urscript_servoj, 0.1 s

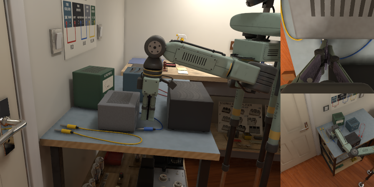R joints -65 102 78 84 -101 -100 -1, 756 206 54, 5 -2 -100, -35 -94 0, 0. Torso joints 609. Base. Camera 987 935 386, -25 -92 -31, -97 25 4
servoj([-1.1348, 1.7776, 1.3542, 1.4585, -1.7572, -1.7507, -0.0157])
rq_move(255)
set_torso([0.609])
set_base([0.000, 0.000, 0.0000])

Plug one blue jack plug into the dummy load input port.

servoj([-1.1540, 1.7788, 1.3514, 1.4646, -1.7584, -1.7580, -0.0406])
rq_move(198)
set_base([0.000, 0.000, -0.0001])
